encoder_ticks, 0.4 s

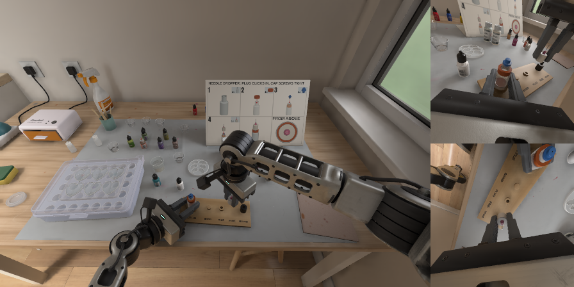R joints 60 4 -82 79 -120 90 -71, 413 43 70, 0 0 -100, 60 80 0, 20. L joints -26 -2 8 106 -100 37 -86, 392 162 35, 85 -46 -26, -48 -88 0, 25. Torso joints 434. Base. Head 14 43. Camera 121 20 560, 71 18 -68, 24 -97 0
2735,2099,1117,2949,682,3068,1246,20,1756,2025,2143,3252,909,2466,1067,25,434,0,0,2048,2206,2536

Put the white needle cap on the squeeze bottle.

2774,1977,1140,2877,698,3118,1281,18,1755,2025,2143,3255,906,2466,1071,23,433,0,0,2048,2207,2536
